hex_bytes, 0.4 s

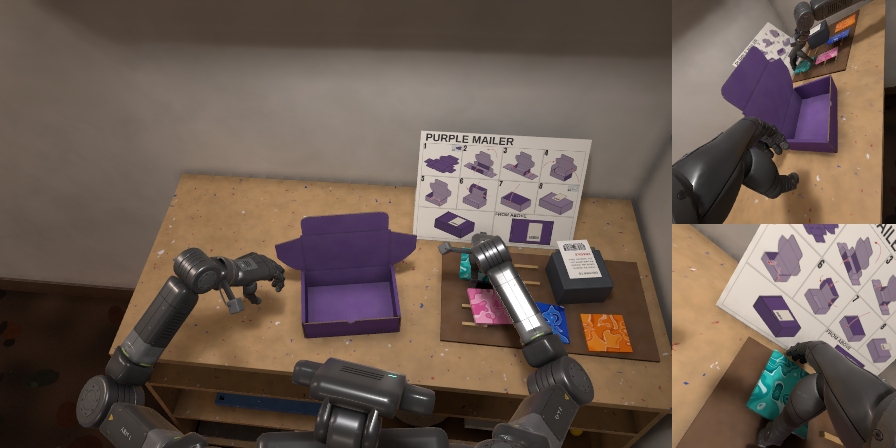R 303 1213 840, 0 100 2, 22 -2 98, 96, tips 15 -18 120, 21 111 121, 4 112 123, -12 113 118, -29 110 99. L -207 1068 678, 7 100 6, -79 9 -61, 37, tips 15 -21 125, 21 -72 125, 4 -73 125, -12 -73 122, -28 -75 109. Base. Camera 1241, -4 77 63, 100 5 0

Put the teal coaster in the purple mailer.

80780C7FC8008008002A980085981480079481D80178A80B80176E8128077818408008008008008008009EB800800800800800800800800800800800800800800800800800800
